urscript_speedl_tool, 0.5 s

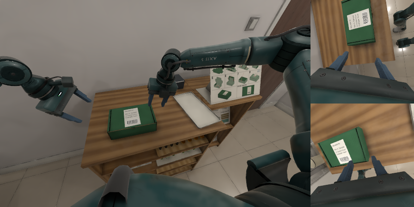R 6 339 376, -23 97 5, 96 22 17, 54. L -288 310 306, 30 92 27, -12 32 -94, 80. Base. Head -15 42. Camera 499, 0 67 74, 100 0 0

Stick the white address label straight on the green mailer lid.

speedl(in_tool([-0.048, -0.158, 0.130, -0.39, -0.17, -0.15]), a=5) # right
rq_move(193) # right
speedl(in_tool([0.000, 0.000, 0.000, 0.00, 0.00, 0.00]), a=5) # left
rq_move(69) # left
set_base([0.000, 0.000, 0.000])
set_head([0.00, 0.00])
